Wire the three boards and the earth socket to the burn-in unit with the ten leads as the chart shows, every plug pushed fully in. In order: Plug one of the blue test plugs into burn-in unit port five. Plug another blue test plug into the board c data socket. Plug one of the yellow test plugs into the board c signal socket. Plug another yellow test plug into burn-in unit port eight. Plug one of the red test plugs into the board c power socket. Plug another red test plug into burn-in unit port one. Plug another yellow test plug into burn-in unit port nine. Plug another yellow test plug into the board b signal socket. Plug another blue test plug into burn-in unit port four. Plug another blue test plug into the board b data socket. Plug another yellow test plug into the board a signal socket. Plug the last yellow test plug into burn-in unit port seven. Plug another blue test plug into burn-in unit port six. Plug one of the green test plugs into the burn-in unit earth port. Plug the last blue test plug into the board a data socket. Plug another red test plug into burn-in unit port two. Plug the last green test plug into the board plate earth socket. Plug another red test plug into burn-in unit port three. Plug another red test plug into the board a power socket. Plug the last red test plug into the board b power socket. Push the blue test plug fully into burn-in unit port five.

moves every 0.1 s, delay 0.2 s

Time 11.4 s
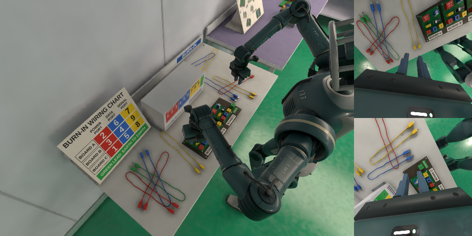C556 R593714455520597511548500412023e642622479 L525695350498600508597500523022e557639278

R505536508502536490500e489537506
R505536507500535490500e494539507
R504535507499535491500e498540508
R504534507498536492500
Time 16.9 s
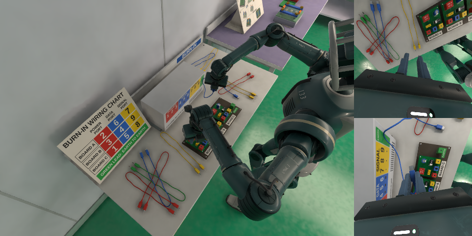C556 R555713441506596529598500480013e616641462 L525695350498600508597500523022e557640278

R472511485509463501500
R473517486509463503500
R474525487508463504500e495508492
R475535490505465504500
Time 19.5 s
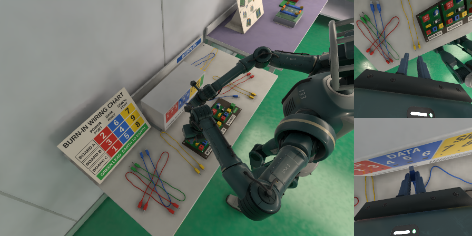C556 R523742437460587529560501580013e608663449 L525695350498600508597500523022e557639278

R496500503
R496500503
R496500503
R495500504
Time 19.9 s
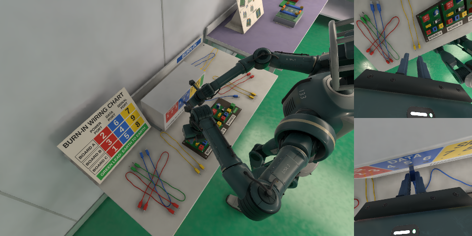C556 R522742438460587529560501580013e608664448 L525695350498600508597500523022e557639278

R494499505
R492499506
R491499508502499502500
R489500509
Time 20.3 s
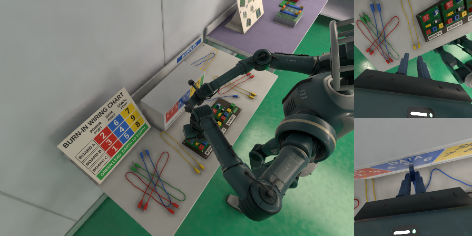C556 R521742438462588529560500580013e608665446 L525695350498600508597500523022e557639278

R487500511502500504500
R498502501500500500500
R499502500
hold
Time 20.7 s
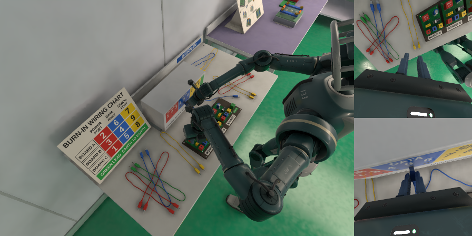C556 R521742438462588529560500580013e607666445 L526695350498600509597500523022e557639278

hold
hold
hold
R501500500
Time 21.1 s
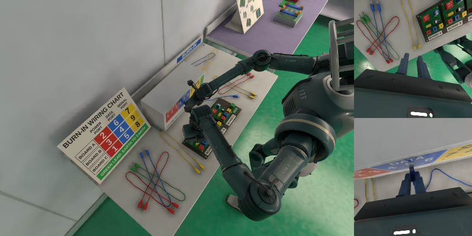C556 R521742438463588528560500580013e607666446 L525695350498600508597500523022e557639278

R504500498
R505500497
R505500497
R503500498
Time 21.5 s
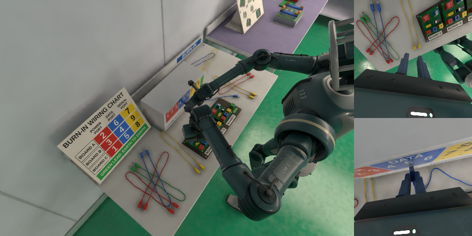C556 R522742438462588529560500580013e607665446 L525695350498600508597500523022e557639278

hold
hold
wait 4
R499499501502500503500
R498499502505500507500
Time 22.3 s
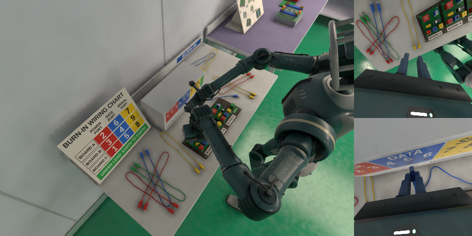C556 R523742437462588529560499580013e608665447 L525695350498600508597500523022e557639278

R498498503506500509500e501500505
R498499502505500508500
R499499501503500505500e502504504
hold
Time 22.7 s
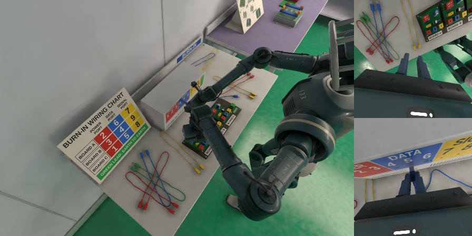C556 R522742438456583534560500580013e608664448 L525695350498600508597500523022e557639278

hold
hold
hold
hold
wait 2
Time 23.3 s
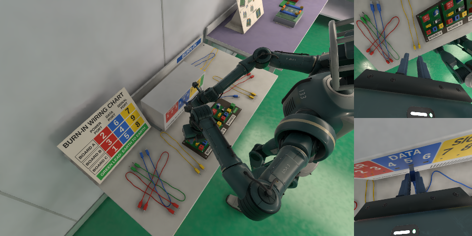C556 R522741438452580536560500580013e609665449 L525695350498600508597500523022e557639278

R499500501500500501500
R498500502
R497501503
R497501503
R496500503
R496500504501500500500
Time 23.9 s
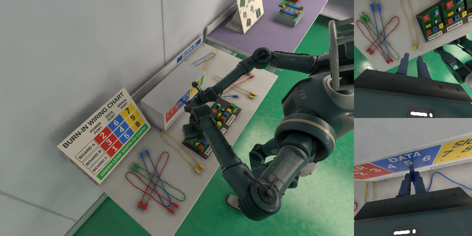C556 R521742439451580536560501580013e609665449 L525695350498600508597500523022e557639278

R495500505
R494500505
R494500505
R493500506501500502500
